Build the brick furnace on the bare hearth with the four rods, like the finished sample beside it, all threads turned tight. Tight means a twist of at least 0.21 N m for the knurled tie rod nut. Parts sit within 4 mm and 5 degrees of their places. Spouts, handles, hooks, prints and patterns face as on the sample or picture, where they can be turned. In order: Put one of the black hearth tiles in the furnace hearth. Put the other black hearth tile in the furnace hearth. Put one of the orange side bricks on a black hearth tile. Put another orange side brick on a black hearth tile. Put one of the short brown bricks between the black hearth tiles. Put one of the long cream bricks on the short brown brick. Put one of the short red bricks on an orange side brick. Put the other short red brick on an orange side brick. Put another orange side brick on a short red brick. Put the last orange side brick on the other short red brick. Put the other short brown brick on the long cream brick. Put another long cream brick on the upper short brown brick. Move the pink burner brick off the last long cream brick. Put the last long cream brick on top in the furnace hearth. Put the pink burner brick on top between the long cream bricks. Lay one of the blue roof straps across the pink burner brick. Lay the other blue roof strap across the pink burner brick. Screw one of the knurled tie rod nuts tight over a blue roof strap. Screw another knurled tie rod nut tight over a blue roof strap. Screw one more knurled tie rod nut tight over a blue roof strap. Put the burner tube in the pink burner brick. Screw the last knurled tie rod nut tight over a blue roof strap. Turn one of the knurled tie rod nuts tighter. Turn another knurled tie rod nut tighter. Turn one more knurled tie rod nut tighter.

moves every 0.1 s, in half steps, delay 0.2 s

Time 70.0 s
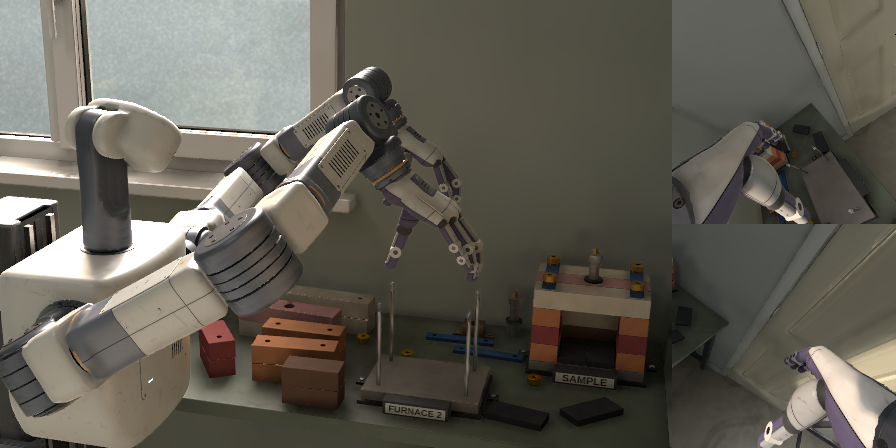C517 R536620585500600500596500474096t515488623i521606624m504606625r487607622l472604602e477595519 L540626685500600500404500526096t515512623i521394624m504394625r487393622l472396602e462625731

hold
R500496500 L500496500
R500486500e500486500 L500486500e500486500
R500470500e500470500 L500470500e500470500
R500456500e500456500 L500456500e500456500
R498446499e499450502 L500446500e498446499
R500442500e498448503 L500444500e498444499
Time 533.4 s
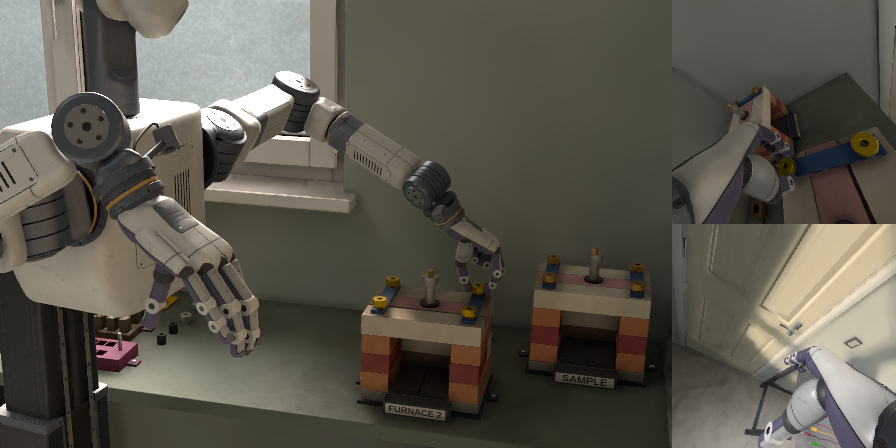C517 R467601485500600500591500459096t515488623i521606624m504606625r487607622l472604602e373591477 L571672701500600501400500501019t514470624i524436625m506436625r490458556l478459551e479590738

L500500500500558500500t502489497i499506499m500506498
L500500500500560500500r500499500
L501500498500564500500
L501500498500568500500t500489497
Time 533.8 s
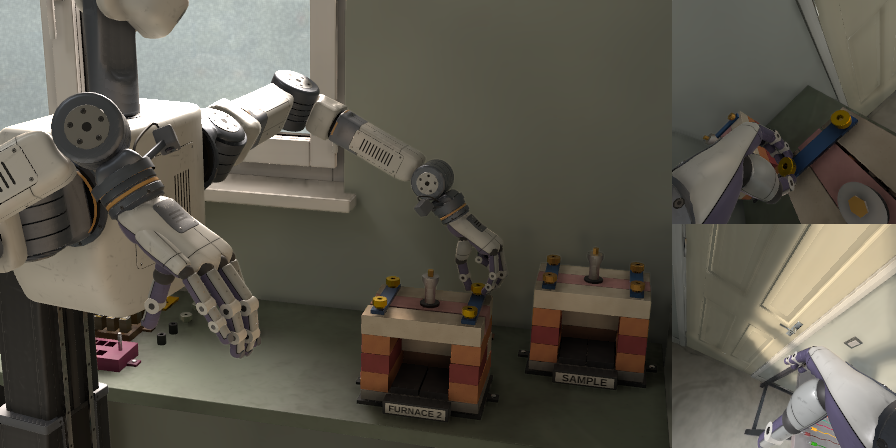C517 R467601485500600500591500459096t515488623i521606624m504606625r487607622l472604602e373591477 L571672701500600501411499546020t515470624i524436625m506436625r490458556l478459551e480590738

L501500498500578500500
L501500498500594500500
L501500498500608500500
L501500498499616502500t500487497
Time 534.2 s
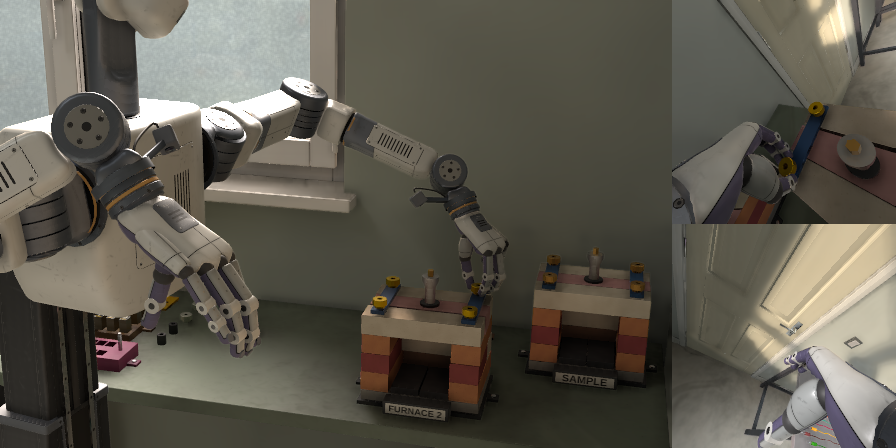C517 R467601485500600500591500459096t515488623i521606624m504606625r487607622l472604602e373591477 L571672701500600501436499577020t515471624i524436626m506436625r490457556l478459551e485594736

L500500500499616502500t500485496i498507498
L498500499500616500500t500484495i498508497m500506497e589532427
L498500499500614500500t501483495i498509497m500507497
L501498498502616501500e578510415
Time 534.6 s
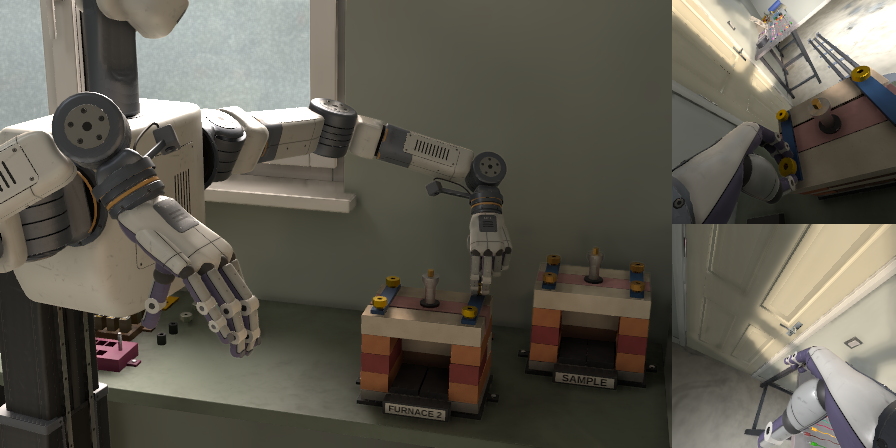C517 R467601485500600500591500459096t515488623i521606624m504606625r487607622l472604602e373591477 L571672701500600500514500599020t515471624i524436626m506436625r490457556l478459551e501602726

L501500498503616502500
L500498500503618499500
L498498499503600499500
L500498500503574499500
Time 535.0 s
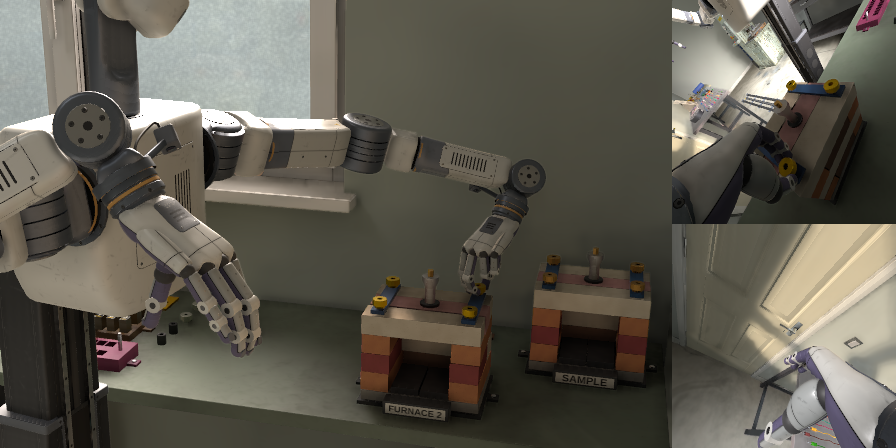C517 R467601485500600500591500459096t515488623i521606624m504606625r487607622l472604602e373591477 L571672701500600499580501560020t516471624i524436625m506436625r490457556l478459551e516605711

L500498500502544501500
L500498500503522499500t499483495m500506498
hold
hold
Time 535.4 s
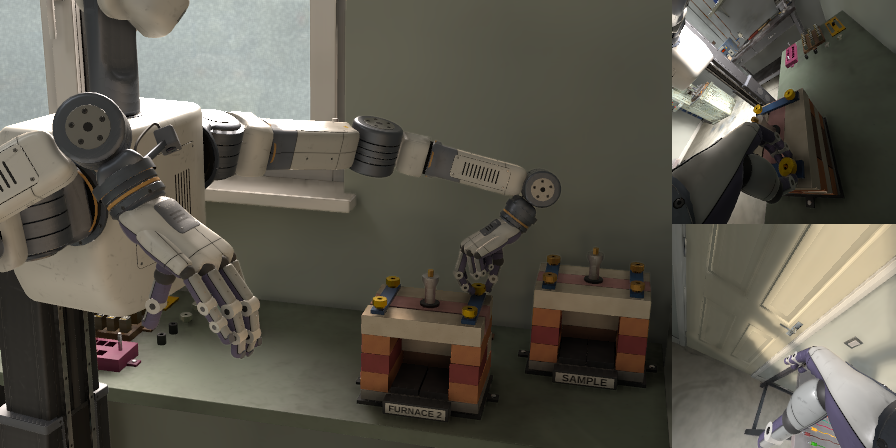C517 R467601485500600500591500459096t515488623i521606624m504606625r487607622l472604602e373591477 L571672701500600499599500514020t516471624i524436625m506436625r490457556l478459551e519605706

hold
hold
hold
L498498499
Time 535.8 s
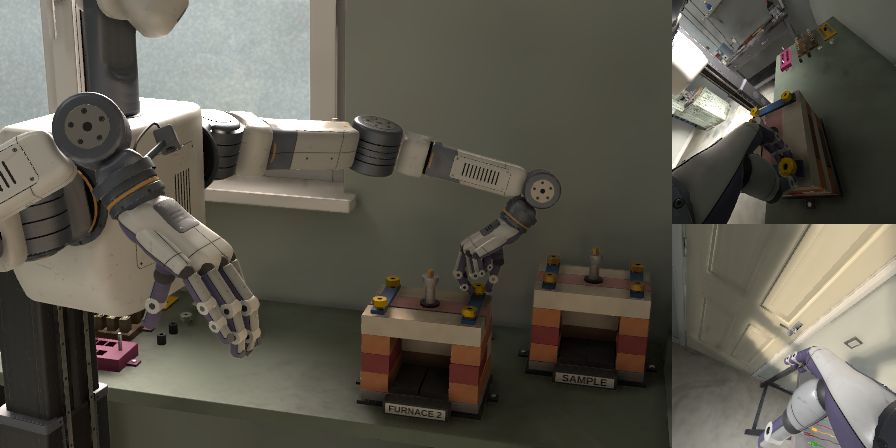C517 R467601485500600500591500459096t515488623i521606624m504606625r487607622l472604602e373591477 L571672701500600500600500508020t515471624i524436625m506436625r490457556l478459551e519605706

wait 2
L498496499500496500500t500487496i499506498m500505498
L498496499500490500500t500496499i500502499m500502499e502494501
L498498499500474500500t500501500i500499500m500499500e498494503
L498498499500454500500t500503500i500497500m500497500
L498498499500426500500t500503500i500496500m500496500
